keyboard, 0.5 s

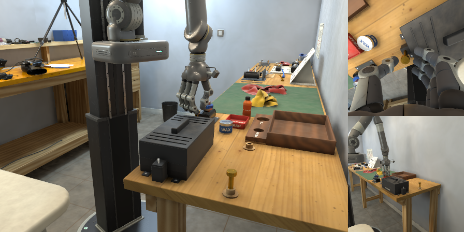R 89 297 1058, 1 100 0, -79 0 -61, 38, tips 0 -32 176, 30 28 178, 0 29 178, -30 29 178. Base. Camera 440, 0 30 95, 100 0 0

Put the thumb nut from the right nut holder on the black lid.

> d18 r26 s108 q24 j1
